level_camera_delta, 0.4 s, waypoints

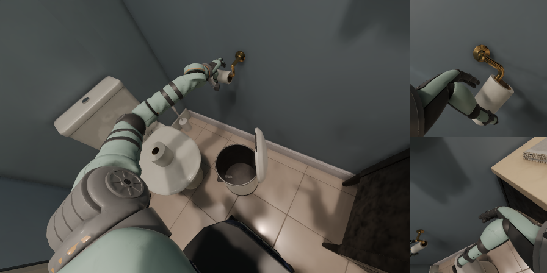R 281 241 98, -57 34 74, 80 44 41, 81, tips 13 -10 103, 18 89 104, 3 90 105. L -50 400 598, 8 88 47, -53 44 -73, 74, tips 13 3 104, 18 -82 105, 4 -84 105. Camera 1099, -25 81 53, 96 30 0

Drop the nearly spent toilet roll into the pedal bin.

R500500500500500500500 L502522511500500500490t500495500i500506500m500506500
